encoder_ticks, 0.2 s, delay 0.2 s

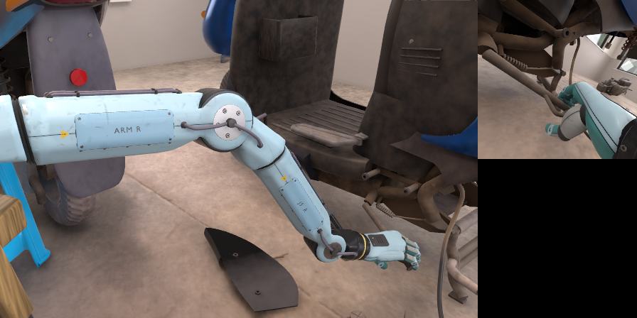R joints 53 88 -10 62 16 -38 17, 768 -795 103, 35 -43 -83, 13 -86 50, 45, tips 15 17 125, 21 77 125, 4 76 125, -12 79 122, -30 77 109. Torso joints 83. Camera -88 -545 744, 90 14 -41, 15 -99 -1
2649,3052,1937,2750,2229,1620,2243,45,15,17,125,21,77,125,4,76,125,-12,79,122,-30,77,109,83

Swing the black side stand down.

2627,3047,1999,2797,2416,1621,2261,44,15,17,125,21,77,125,4,76,126,-12,70,120,-25,79,110,83
